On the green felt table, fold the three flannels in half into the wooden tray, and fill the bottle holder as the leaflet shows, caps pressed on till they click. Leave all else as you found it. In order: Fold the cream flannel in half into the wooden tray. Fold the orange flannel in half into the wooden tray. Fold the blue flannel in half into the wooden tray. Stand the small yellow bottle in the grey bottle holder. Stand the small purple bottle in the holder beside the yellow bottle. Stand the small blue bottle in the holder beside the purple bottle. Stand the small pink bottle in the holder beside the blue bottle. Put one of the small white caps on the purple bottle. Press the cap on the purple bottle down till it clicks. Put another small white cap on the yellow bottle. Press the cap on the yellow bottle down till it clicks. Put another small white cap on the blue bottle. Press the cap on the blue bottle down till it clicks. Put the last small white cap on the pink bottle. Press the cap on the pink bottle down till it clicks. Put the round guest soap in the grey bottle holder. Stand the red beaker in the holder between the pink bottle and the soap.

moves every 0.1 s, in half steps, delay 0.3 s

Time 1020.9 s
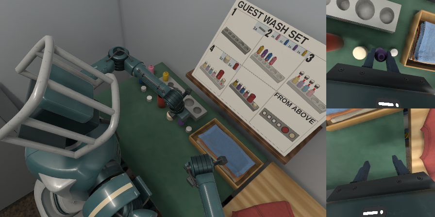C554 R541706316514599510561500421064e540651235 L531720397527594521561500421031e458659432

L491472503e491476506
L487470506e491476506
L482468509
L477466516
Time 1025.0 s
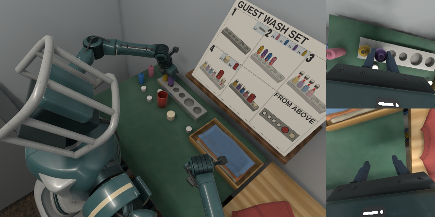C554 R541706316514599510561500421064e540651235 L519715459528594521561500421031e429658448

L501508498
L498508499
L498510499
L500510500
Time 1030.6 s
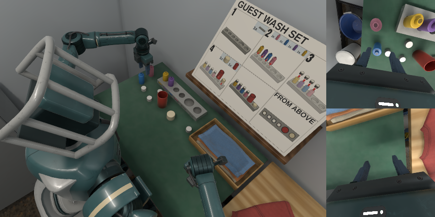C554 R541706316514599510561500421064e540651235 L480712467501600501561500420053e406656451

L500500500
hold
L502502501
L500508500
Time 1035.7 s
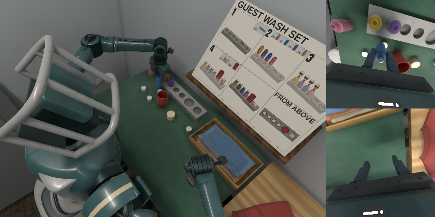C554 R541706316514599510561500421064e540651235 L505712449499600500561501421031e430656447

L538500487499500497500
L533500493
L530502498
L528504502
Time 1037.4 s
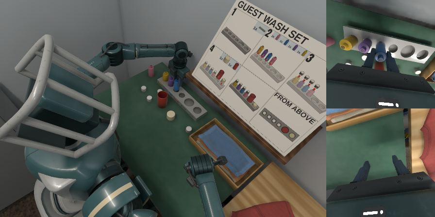C554 R541706316514599510561500421064e540650235 L526715448500600500561500421031e452658437

L500506500
L500506500
L500510500
L500512500
L500510500
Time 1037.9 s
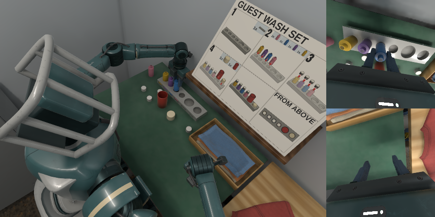C554 R541706316514599510561500421064e540650235 L526716448500600500561500421031e452658437

L500510500
L500510500
L500510500
L500510500
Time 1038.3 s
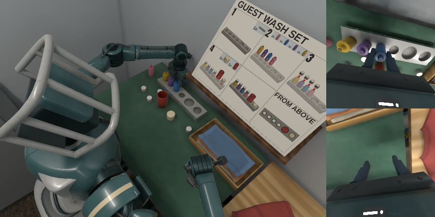C554 R541706316514599510561500421064e540650235 L526718448500600500561500421031e452659437

L500510500
L500510500
L500508500
L500500500
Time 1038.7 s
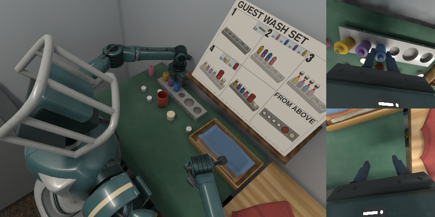C554 R541706316514599510561500421064e540650235 L526720448500600500561500421031e452661437

hold
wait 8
L500500500500500500510
L500500500500500500506
hold
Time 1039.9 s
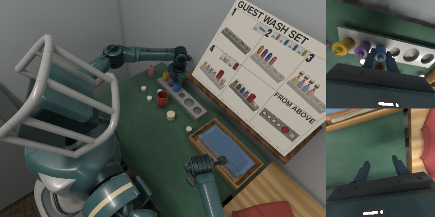C554 R541706316514599510561500421064e540650235 L526721448500600500561500421031e452661437

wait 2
L500494500
L500484500
L501478498
L500476500499500502503
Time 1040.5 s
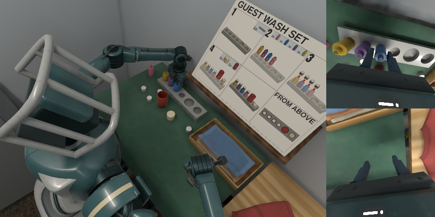C554 R541706316514599510561500421064e540650235 L526721448500600500561500421037e452661437

L500474500
L500472500
L500474500
L500478500
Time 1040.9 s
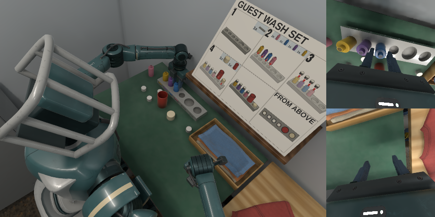C554 R541706316514599510561500421064e540650235 L526717448499600499561500421040e452659437

L500484500
hold
hold
L499500502500500500503
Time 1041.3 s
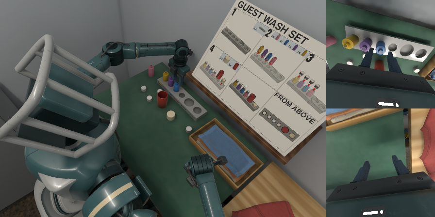C554 R541706316514599510561500421064e540650235 L526712448499600499561500421040e452657437

L493498507
L485496512
L479496517501500498500
L476496522501500498503
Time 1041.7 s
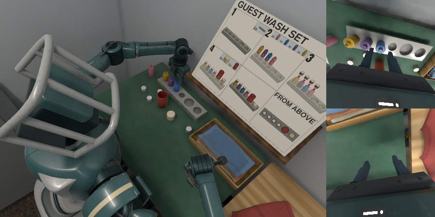C554 R541706316514599510561500421064e540650235 L526711449499600499561500421043e452656437

L472494524
L467494528500500500503
L462496535
L458498537500500500503e462494518
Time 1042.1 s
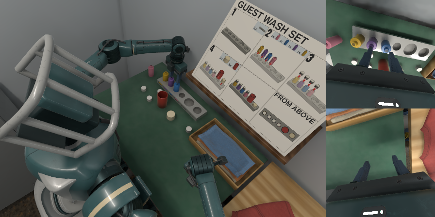C554 R541706316514599510561500421064e540650235 L521710453500600500561500421046e446656441

L455498542e457494517
L454498544e463496516
L451502544
L454502544
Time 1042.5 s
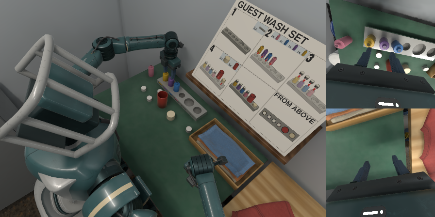C554 R541706316514599510561500421064e540650235 L514709459500600500561500421052e440656444

L457506543
L458510542
L463510538
L466510533500500500503
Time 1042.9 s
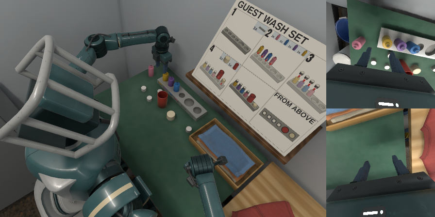C554 R541706316513599510561500421064e540651235 L503709469500600500561500421052e431656447

L473510526
L477510523
L481508521
L483508518
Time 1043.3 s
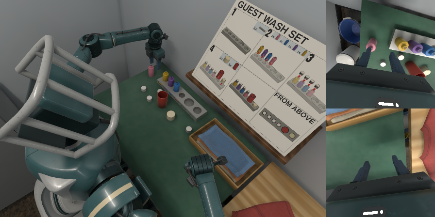C554 R541706316514599510561500421064e540650235 L494711478500600500561500421055e424657449

hold
L498502503
L500500500
hold
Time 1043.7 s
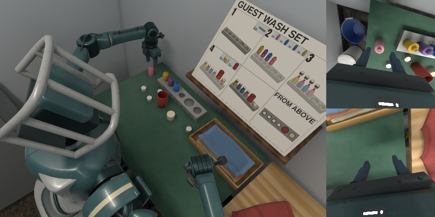C554 R541706316514599510561500421064e540650235 L490713481500600500561500421055e423658449

hold
L500506500
L500516500500500500496
L500524500e500504500
L501528498500500500495e498506499
L501532498500500500497e503510499
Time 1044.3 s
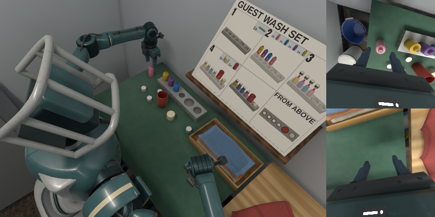C554 R541706316514599510561500421064e540650235 L490714482500600500561500421055e422658449

L500532500500500500497e504510501
L500526500
L500516500
L500508500
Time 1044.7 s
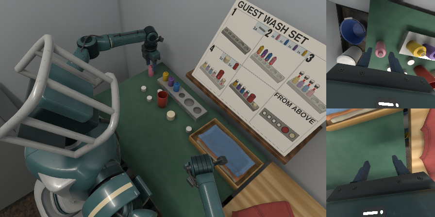C554 R541706316514599510561500421064e540650235 L490720481500600500561500421048e423660449

hold
hold
L500500500500500500495
hold
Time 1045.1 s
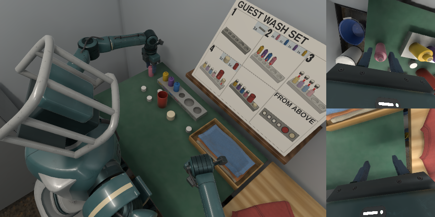C554 R541706316514599510561500421064e540650235 L490724482500600500561500421047e423661449

hold
L500500500500500500495
hold
L500500500500500500495
hold
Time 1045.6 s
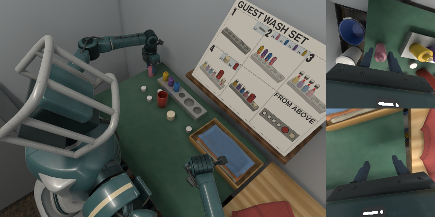C554 R541706316514599510561500421064e540650235 L490724482500600500561500421042e423661449

L500500500500500500495
hold
hold
L500500500500500500505
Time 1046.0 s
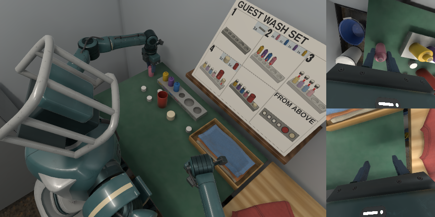C554 R541706316514599510561500421064e540650235 L490724482500600500561500421032e423661449

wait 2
L498490499
L499478497
L499472497
L498474496
L499476494
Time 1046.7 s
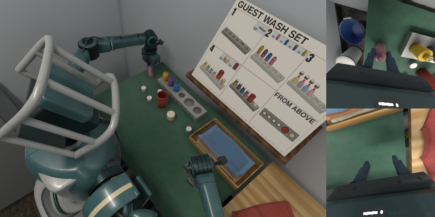C554 R541706316514599510561500421064e540650235 L490723481500600500561500421031e423661449

L500478493
L502482489
L504486483
L508488474
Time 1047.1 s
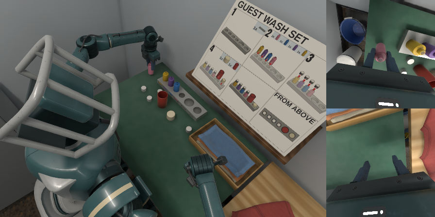C554 R541706316514599510561500421064e540650235 L490717481500600500561500421031e422659449

L513488466
L520488456
L526490450
L530494448
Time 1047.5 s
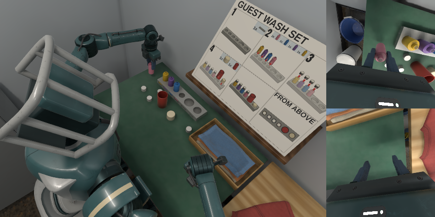C554 R541706316514599510561500421064e540650235 L491714476500600500561500421031e421658450

L532498449
L533500450e529494496
L535500451
L538498451
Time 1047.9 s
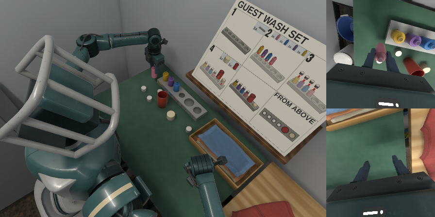C554 R541706316514599510561500421064e540650235 L496712467500600500561500421031e423658449

L537500452
L537500452
L537500452
L535500454
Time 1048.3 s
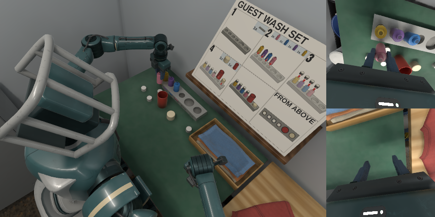C554 R541706316514599510561500421064e540650235 L504712456500600500561500421031e429657448

L534500456
L534500460
L534500463e539492485
L537502469
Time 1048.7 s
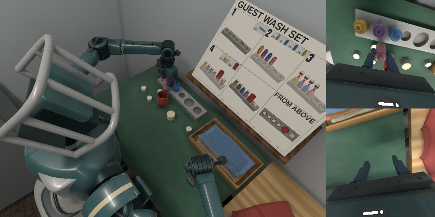C554 R541706316514599510561500421064e540650235 L512712445500600500561500421031e437658445

L539502478502500501500
L536502486
L532502492
L526502501
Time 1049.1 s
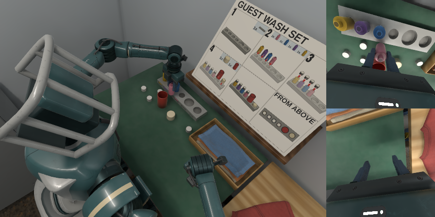C554 R541706316514599510561500421064e540650235 L521712437500600500561500421031e447657440

L526504505
L524506507
L523508508
L521506512
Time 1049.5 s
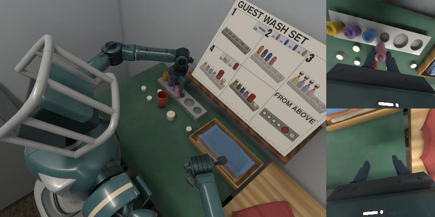C554 R541706316514599510561500421064e540650235 L527713436499600500561501421031e452657437

L518506512
L512504508
hold
hold
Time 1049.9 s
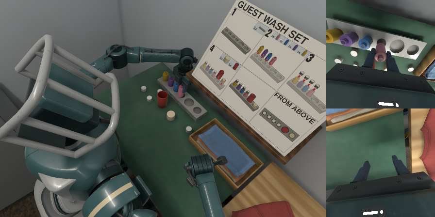C554 R541706316514599510561500421064e540650235 L532714438500600501561501421031e457658433

hold
L500502500
L500504500
L500506500
L500506500
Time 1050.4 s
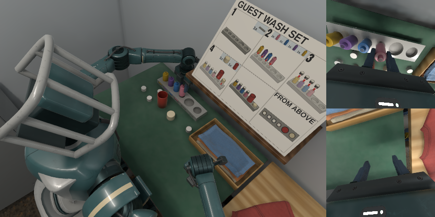C554 R541706316514599510561500421064e540650235 L533715439500600501561501421031e459658432

L500506500
L500508500
L500510500
L502510501
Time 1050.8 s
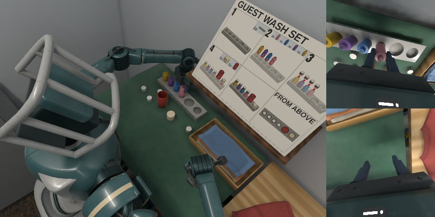C554 R541706316514599510561500421064e540650235 L533716439500600501561501421031e459659432

L502510501
L500512500
L500512500
L500510500
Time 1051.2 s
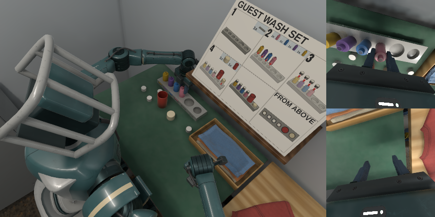C554 R541706316514599510561500421064e540650235 L534718439500600501561501421031e459660432

L500510500
L500510500
L500508500
L500500500
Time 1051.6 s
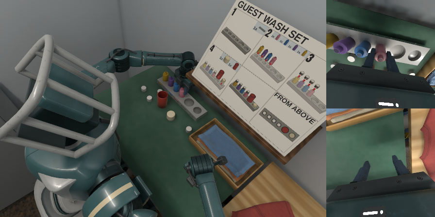C554 R541706316514599510561500421064e540650235 L534721439500600501561501421031e459662431

hold
hold
hold
hold
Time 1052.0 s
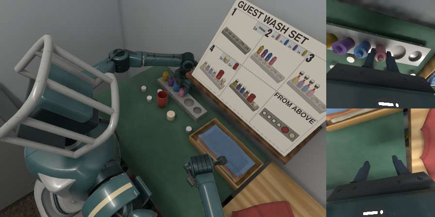C554 R541706316514599510561500421064e540650235 L533721439500600501561501421031e459662431

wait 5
L500500500500500500510
L500500500500500500506
hold
hold
L500496500
L500488500
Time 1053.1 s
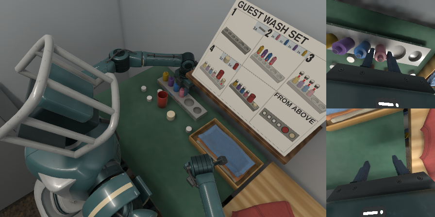C554 R541706316514599510561500421064e540650235 L533721439500600501561501421037e459662431

L500480500
L500476500
L500474500500500500503
L500472500
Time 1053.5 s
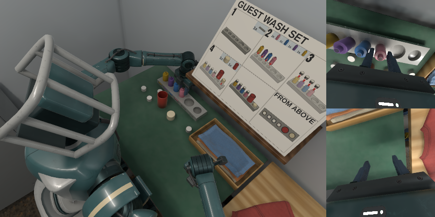C554 R541706316514599510561500421064e540650235 L533719439500600501561501421037e459661432

L500474500
L500478500
L498482499
hold
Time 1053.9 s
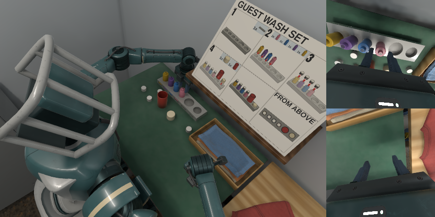C554 R541706316514599510561500421064e540650235 L534714439500600501561501421040e459659432

hold
hold
L488498504500498500500
L476498508500494500503
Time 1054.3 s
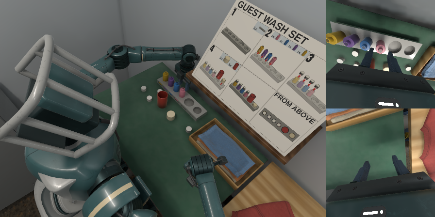C554 R541706316514599510561500421064e540650235 L533711439500600501561501421040e459657432

L467498509498490499500
L463498509497488501500
L456496512499486502500
L451498513500484500503
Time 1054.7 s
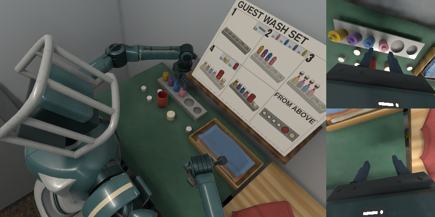C554 R541706316514599510561500421064e540650235 L529710440500600500564500423043e454657436

L447500515500482500500e446496531
L446500517499478502500e446494527
L446504517499476502500
L447512518500474500500
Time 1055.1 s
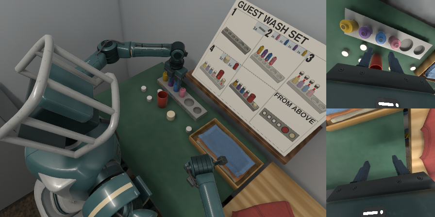C554 R541706316513599510561500421064e540650235 L520710442500600500572500430046e447658440

L453524517500474500500
L460532514500476500500
L473538508499484502500
L488538504500492500500
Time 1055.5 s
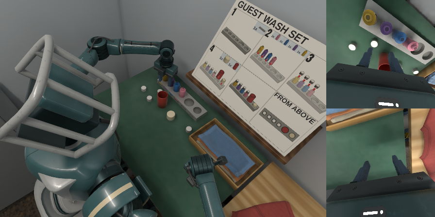C554 R541706316514599510561500421064e540650235 L507712446500600500585500447046e432658447

L499538502
L500536500
L500534500
L500528500
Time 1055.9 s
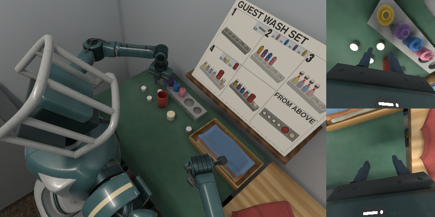C554 R541706316514599510561500421064e540650235 L504721447500600500589500454046e429662448

L500516500
hold
hold
L500504500
